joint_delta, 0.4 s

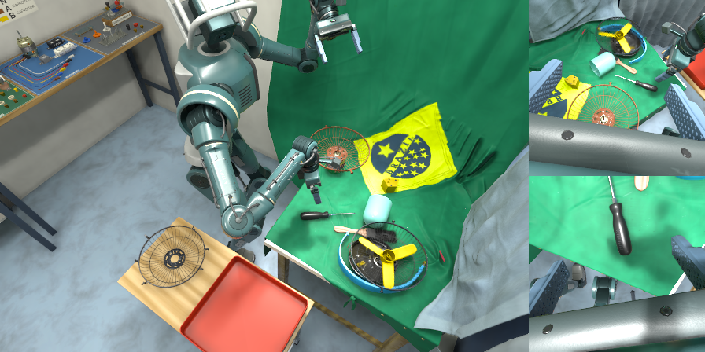R joints 39 56 -49 129 56 -93 -132, 390 -224 927, 24 4 -97, 19 -98 1, 110. L joints 60 18 -10 120 -105 107 -2, 432 86 1249, 40 -73 -55, -91 -41 -11, 110. Torso joints 432. Base. Camera 340 -892 1820, -12 61 -78, 99 15 -4

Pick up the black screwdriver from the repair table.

R479485479467461533488460 L488527466513498462552460
